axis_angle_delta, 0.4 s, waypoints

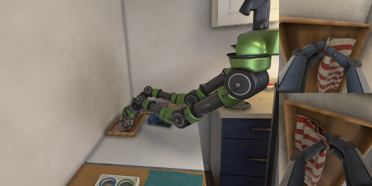R 846 -244 42, 32 6 -94, -81 -49 -31, 0, tips 0 -7 144, 12 4 147, -12 5 147. L 803 -29 43, 32 6 -95, 93 18 32, 0, tips 0 9 145, 12 -7 148, -12 -4 147. Base. Camera 120 1038 644, 44 -86 -27, -90 -43 -9

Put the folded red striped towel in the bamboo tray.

right position: -1.8 -0.4 -0.6; rotation: -0.11 0.99 -0.02 2.4; thumb: 0.0 2.8 -1.8; index: 0.0 -2.5 -1.4; middle: 0.0 -2.6 -1.5
left position: -1.8 -0.4 -0.6; rotation: -0.22 0.97 -0.01 2.2; gripper: 0.1; thumb: 0.0 -3.1 -2.0; index: 0.0 2.7 -1.6; middle: 0.0 2.5 -1.5
base: 0.0 0.0 0.0
